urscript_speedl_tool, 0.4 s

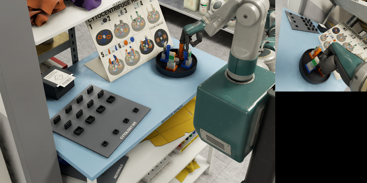R 218 1001 1503, -23 96 -14, -95 -25 -17, 0, tips 21 44 81, 17 47 124, 6 43 75, -10 40 66, -23 39 60. Base. Camera 1113, 0 64 77, 100 0 0

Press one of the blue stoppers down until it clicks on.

speedl(in_tool([0.000, -0.001, 0.000, 0.00, 0.00, 0.00]), a=5)
rq_move(255)
set_thumb([0.000, 0.000, 0.000])
set_index([-0.002, 0.004, 0.001])
set_middle([0.000, 0.000, 0.000])
set_ring([0.000, 0.000, 0.000])
set_little([0.000, 0.000, 0.000])
set_base([0.000, 0.000, 0.000])
